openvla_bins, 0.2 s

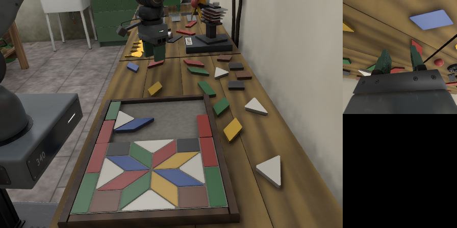R -55 -194 975, 5 86 51, -60 -38 70, 47. Camera 365, -6 -86 -50

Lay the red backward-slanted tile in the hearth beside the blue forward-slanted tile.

130 119 153 125 131 127 127
